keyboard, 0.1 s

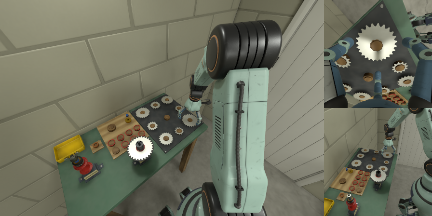R 175 589 504, 0 100 0, -45 0 -89, 109, tips 0 -63 147, 54 31 147, -54 31 147. Base. Camera 645, 0 71 70, 100 0 0

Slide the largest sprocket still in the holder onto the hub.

> d3 f5 w1
